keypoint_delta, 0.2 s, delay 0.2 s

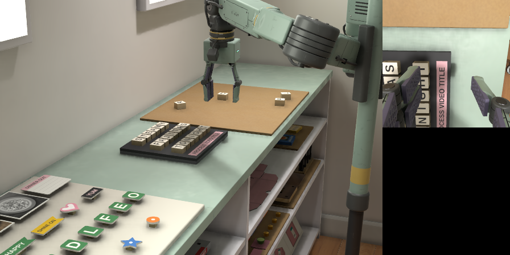R 82 423 1629, 2 100 6, 93 0 -36, 62. Base. Camera 547, 0 30 95, 100 0 0

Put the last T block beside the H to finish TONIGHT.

R527476489453502518553499480 B500500500
